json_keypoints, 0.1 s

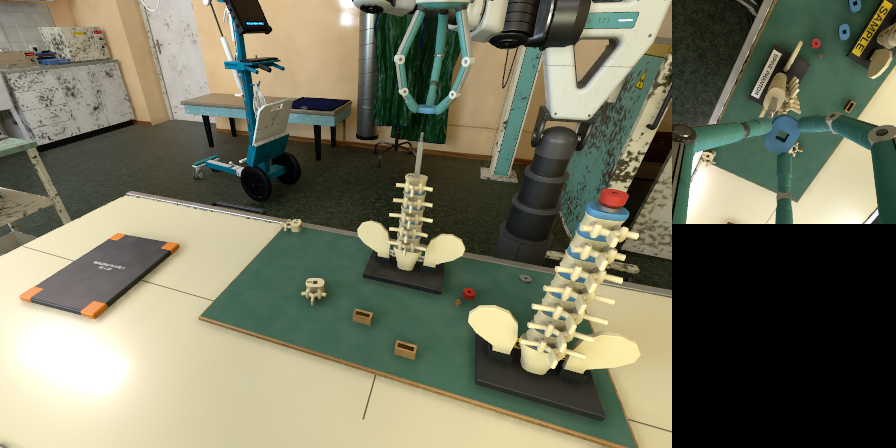R 521 -350 1130, 0 -1 -100, 100 -2 0, 31, tips 0 -20 199, 19 11 199, -20 12 200. Base. Camera 1148 -296 1253, -80 -30 -52, -34 94 -1
{"arm": {"points": [520.5, -349.2, 1250.2, 495.4, -349.8, 1130.1, 546.3, -350.7, 1130.3], "thumb": [0.0, -19.8, 199.2], "index": [19.0, 11.0, 199.1], "middle": [-20.5, 12.1, 199.5]}, "base": [0.0, 0.0, 0.000]}

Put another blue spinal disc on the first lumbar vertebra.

{"arm": {"points": [510.4, -361.9, 1242.9, 492.6, -362.4, 1122.8, 529.0, -363.1, 1123.0], "thumb": [0.0, -8.4, 195.8], "index": [5.6, 1.5, 194.1], "middle": [-6.3, 2.2, 195.2]}, "base": [0.1, 0.2, 0.000]}
